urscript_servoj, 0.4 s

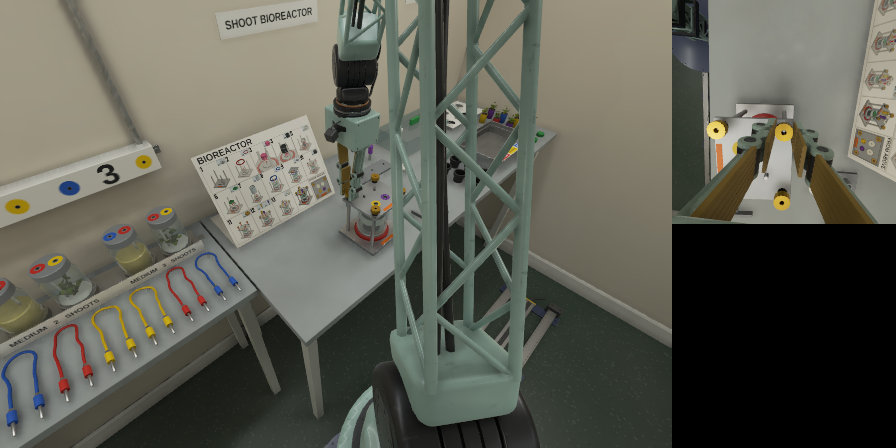R joints 34 27 120 0 34 59, 548 -354 185, -1 0 -100, 100 -5 -1, 25. Torso joints 154. Base. Camera 41 155 738, 54 -48 -69, -67 -74 0
servoj([0.5971, 0.4688, 2.0914, -0.0075, 0.5866, 1.0315])
rq_move(219)
set_torso([0.154])
set_base([0.000, 0.000, 0.0000])

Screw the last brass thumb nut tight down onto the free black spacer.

servoj([0.5964, 0.4646, 2.0971, -0.0094, 0.5766, 1.6865])
rq_move(222)
set_base([0.000, 0.000, 0.0001])
